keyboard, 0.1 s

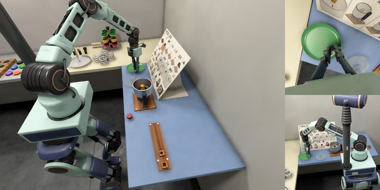R -80 604 918, 0 100 0, 72 0 -69, 14. Base. Camera 1435, -4 70 71, 100 5 0

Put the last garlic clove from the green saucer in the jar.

> r3 x1
